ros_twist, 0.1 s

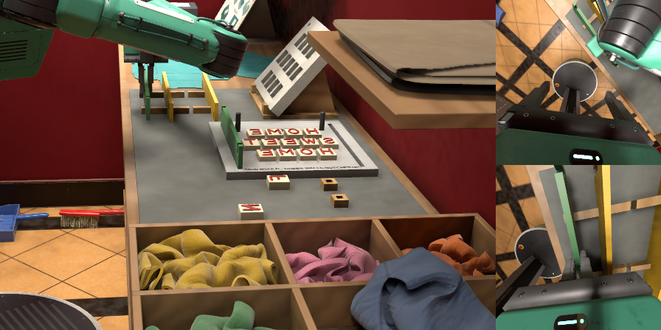R 481 46 54, 0 0 -100, 88 -48 0, 9. L 359 84 284, 0 0 -100, 17 -99 0, 110. Base. Camera -551 -1677 636, 58 73 -37, 79 -61 4

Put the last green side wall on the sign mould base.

right_twist: {linear: {x: -0.001, y: -0.001, z: 0.142}, angular: {x: 0.00, y: 0.00, z: 0.00}}
right_gripper: {position: 0.000}
left_twist: {linear: {x: 0.000, y: 0.000, z: 0.000}, angular: {x: 0.00, y: 0.00, z: 0.00}}
left_gripper: {position: 0.110}
cmd_vel: {linear: {x: 0.000, y: 0.000}, angular: {z: 0.00}}
